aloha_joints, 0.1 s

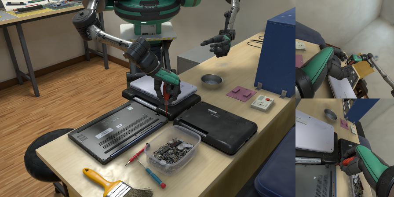R joints 79 14 -70 53 99 -75 -71, 580 3 100, 3 -2 -100, -21 98 -2, 9, tips 16 33 124, 24 57 125, 6 58 124, -10 43 56, -22 41 51. L joints -66 58 31 138 41 22 95, 363 211 207, 37 -93 -2, -93 -36 -3, 42, tips 15 -18 124, 23 -75 126, 6 -75 125, -10 -40 66, -21 -39 60. Torso joints 228. Base. Camera 1373 -137 584, -85 8 -51, 11 99 -2
[-1.154, 1.021, 0.545, 2.401, 0.714, 0.386, 1.657, 0.44, 0.015, -0.018, 0.124, 0.023, -0.075, 0.126, 0.006, -0.075, 0.125, -0.010, -0.040, 0.066, -0.021, -0.039, 0.060, 1.375, 0.241, -1.220, 0.929, 1.724, -1.315, -1.236, 0.10, 0.016, 0.033, 0.124, 0.024, 0.057, 0.125, 0.006, 0.058, 0.124, -0.010, 0.043, 0.056, -0.022, 0.041, 0.051, 0.228, 0.000, 0.000, 0.000]

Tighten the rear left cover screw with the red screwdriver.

[-1.154, 1.021, 0.545, 2.401, 0.714, 0.386, 1.657, 0.44, 0.015, -0.018, 0.125, 0.023, -0.075, 0.126, 0.006, -0.075, 0.125, -0.010, -0.041, 0.066, -0.021, -0.039, 0.060, 1.382, 0.232, -1.223, 0.915, 1.720, -1.322, -1.235, 0.01, 0.017, 0.048, 0.120, 0.023, 0.051, 0.123, 0.006, 0.051, 0.122, -0.010, 0.044, 0.056, -0.022, 0.041, 0.052, 0.228, 0.000, 0.000, 0.000]
